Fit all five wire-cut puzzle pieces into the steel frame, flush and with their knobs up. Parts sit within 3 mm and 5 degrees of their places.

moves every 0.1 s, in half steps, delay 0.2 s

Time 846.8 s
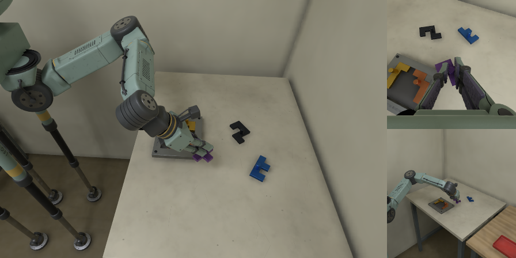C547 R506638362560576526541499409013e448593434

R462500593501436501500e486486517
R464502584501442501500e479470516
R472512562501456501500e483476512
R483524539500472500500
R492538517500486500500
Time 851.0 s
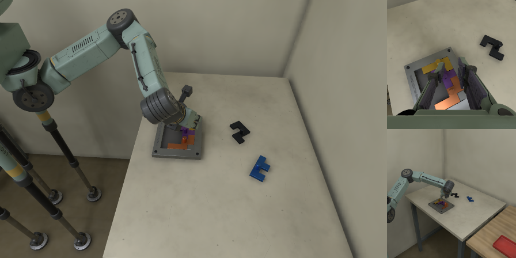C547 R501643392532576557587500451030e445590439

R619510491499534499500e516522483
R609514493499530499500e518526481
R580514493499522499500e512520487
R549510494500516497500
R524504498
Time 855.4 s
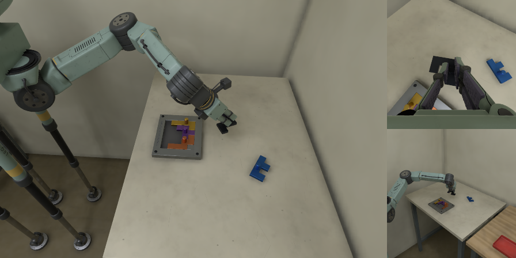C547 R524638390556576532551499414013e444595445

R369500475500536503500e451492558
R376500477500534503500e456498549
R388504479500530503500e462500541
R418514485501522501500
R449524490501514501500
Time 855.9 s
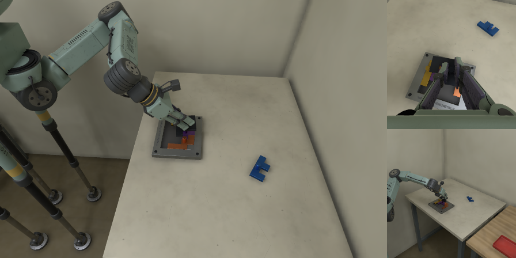C547 R491638384563576513521500402013e431593463

R476536494
R491544497
R499540499
R500530500
R499514499
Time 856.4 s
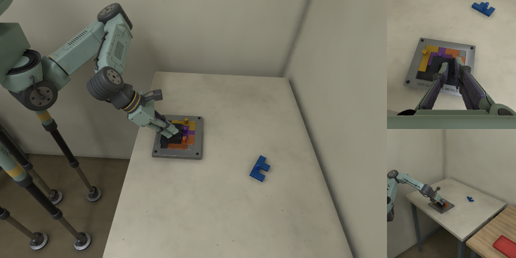C547 R481646382563577508513500401013e428596467

R499502499500502500500
hold
hold
hold
hold
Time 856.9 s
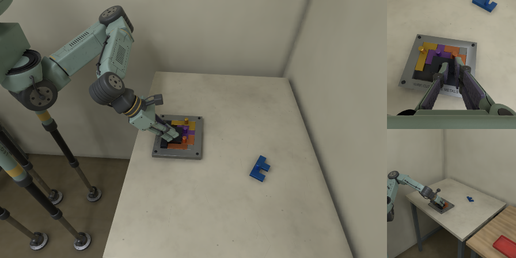C547 R481649382563577508512500401013e429598467

hold
R500500500500498500500
hold
R500504500500498500500
R500508500
R500510500
R499508499
R499506499
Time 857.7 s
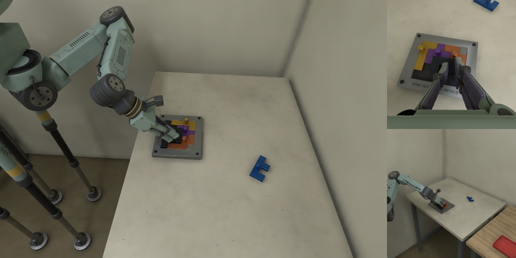C547 R481651382563577508513500401013e429598466

R499506499
R499504499
hold
hold
R500502500500500500517
hold
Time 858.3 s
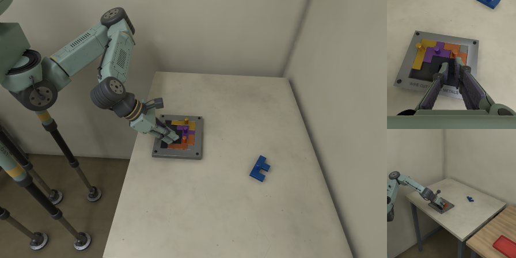C547 R481652382563577508513500401013e430599466

hold
hold
hold
hold
hold
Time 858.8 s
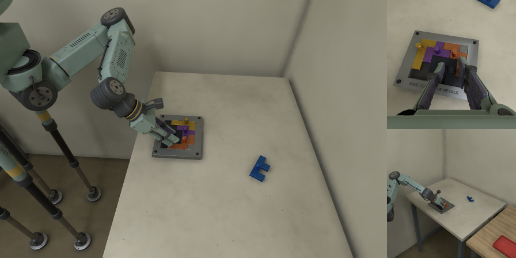C547 R481653382563577508513500401030e430599466

hold
R500486500
R503470500
R513458495
R529454489
R557466477501504499500e516484474
R583482468501506499500e529494467
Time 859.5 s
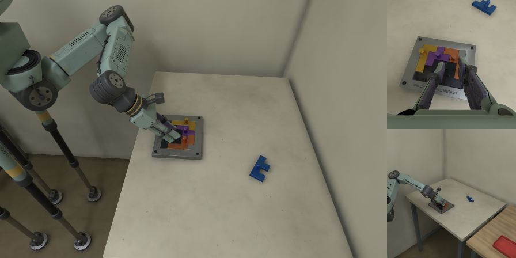C547 R483646381563577508513500401030e430597466

R598494460499506499500e540506458
R606498457499506499500e544512451
R611500456500506497500e545516446
R612502457500508497500e544518445
R612504457500508497500e542518441
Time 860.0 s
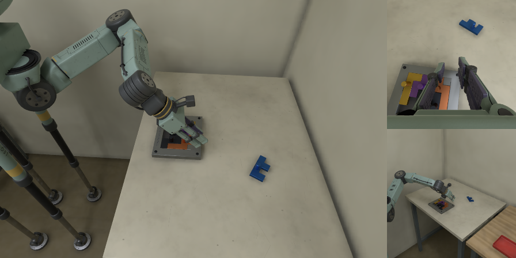C547 R507642372564577506509500400030e438597456

R609506457498508496500
R603510457498508496500
R595514463
R569512474500504497500
R543510483500504497500
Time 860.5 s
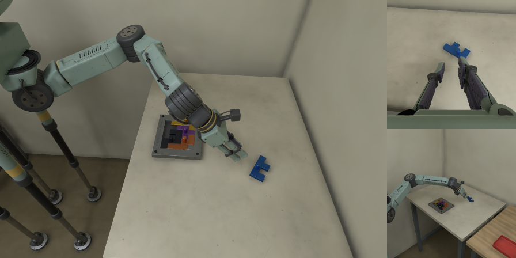C547 R535644361565576502502500400030e449602439

R520504491
R506502497
hold
hold
hold
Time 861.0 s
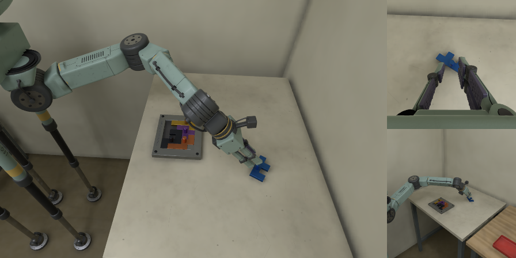C547 R543645358565576501501500400030e453606432

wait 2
R511512500
R521526498e505508489
R527534498
R525530499
R521524498
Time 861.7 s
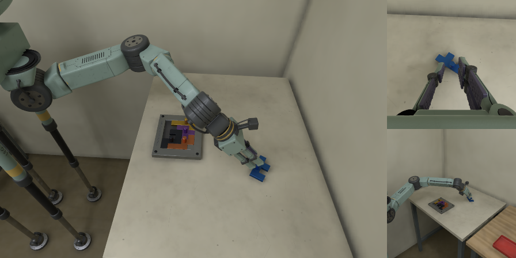C547 R546648357565576500501500400030e453607431

R514518500
R507510501
hold
hold
hold
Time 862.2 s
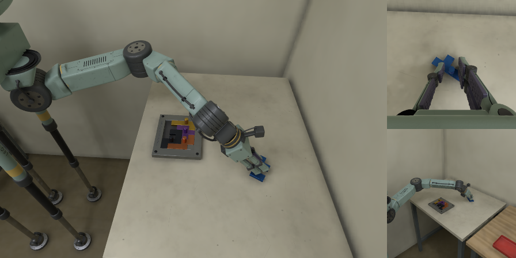C547 R550654357565576500501500400030e455610429

R500498500500500500470
hold
hold
hold
hold
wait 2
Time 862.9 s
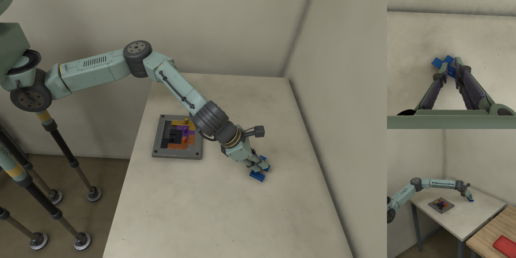C547 R550654357566576500501500400014e455610429

hold
hold
hold
hold
hold
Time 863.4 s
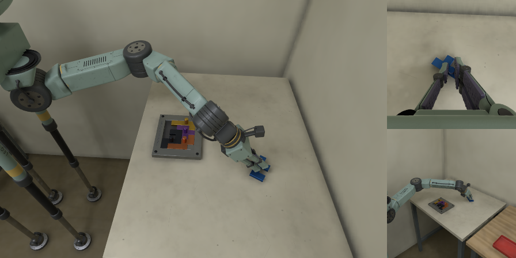C547 R550654357566576500501500400013e455610429

R500478500
R497454503
R483432509500496500500
R464428518500492500500
R436444530500488500500e476456540
